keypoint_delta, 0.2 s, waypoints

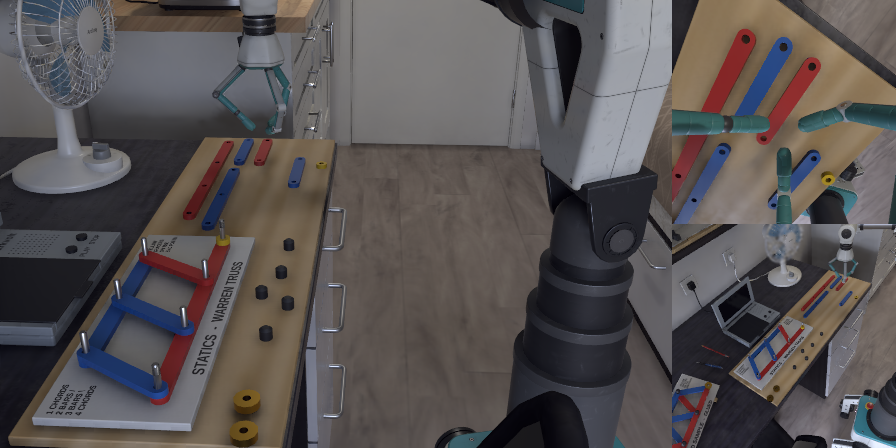R -138 469 1313, 0 100 -1, 100 0 -2, 31, tips 0 -22 167, 19 11 167, -19 11 168. Base. Camera 513, 0 44 90, 100 0 0

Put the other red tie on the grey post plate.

R501523510504499504495499500t500500500i500500500m500500500 B500500500
